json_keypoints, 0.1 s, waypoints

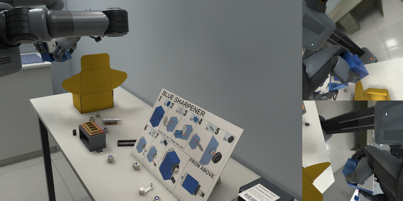R 431 -19 333, 24 62 -75, -97 15 -20, 45, tips 17 14 123, 26 75 124, 6 75 124, -14 43 56. L 442 102 355, 16 -9 -98, 98 -6 17, 51, tips 17 -15 124, 27 -82 125, 6 -82 125, -16 -82 121. Base. Camera -532 -1047 661, 81 46 -37, 50 -86 3
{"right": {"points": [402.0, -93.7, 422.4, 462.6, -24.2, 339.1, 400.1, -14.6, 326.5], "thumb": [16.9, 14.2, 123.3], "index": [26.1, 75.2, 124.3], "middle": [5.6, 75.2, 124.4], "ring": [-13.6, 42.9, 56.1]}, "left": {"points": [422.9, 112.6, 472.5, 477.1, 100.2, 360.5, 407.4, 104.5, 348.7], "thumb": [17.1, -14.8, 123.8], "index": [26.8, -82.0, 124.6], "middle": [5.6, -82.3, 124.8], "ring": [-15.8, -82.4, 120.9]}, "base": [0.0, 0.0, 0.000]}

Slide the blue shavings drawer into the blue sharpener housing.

{"right": {"points": [402.2, -90.8, 422.1, 455.9, -20.5, 337.2, 407.4, -12.9, 327.5], "thumb": [18.6, 40.3, 118.5], "index": [25.2, 60.8, 121.5], "middle": [5.6, 61.0, 120.4], "ring": [-13.4, 43.0, 56.2]}, "left": {"points": [421.9, 113.9, 473.6, 469.3, 101.3, 360.5, 413.8, 104.2, 350.9], "thumb": [24.4, -69.8, 98.7], "index": [24.7, -47.9, 115.7], "middle": [5.6, -62.8, 119.8], "ring": [-17.8, -74.6, 120.7]}}
